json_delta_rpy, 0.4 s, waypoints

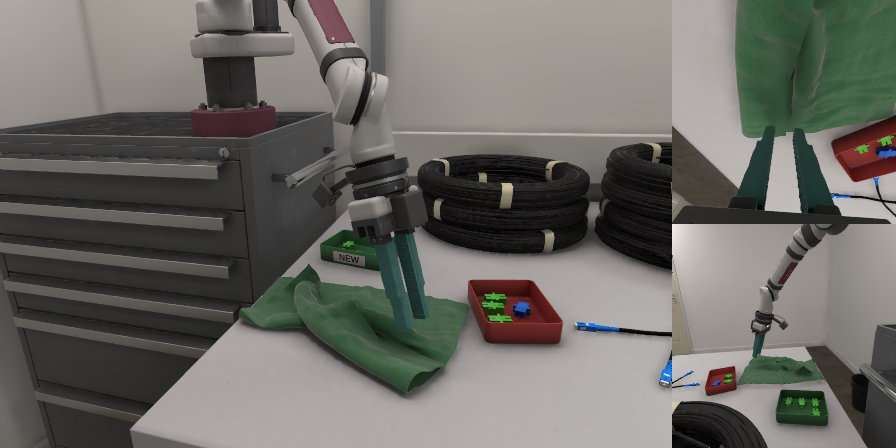R 596 7 817, 30 8 -95, -31 95 -1, 21. Camera 978 -285 1085, -84 44 -32, 47 88 -3

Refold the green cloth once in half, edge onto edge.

{"arm": {"position": {"x": 7.4, "y": -2.2, "z": -38.2}, "rotation": {"roll": 4.4, "pitch": -2.9, "yaw": 0.8}}}
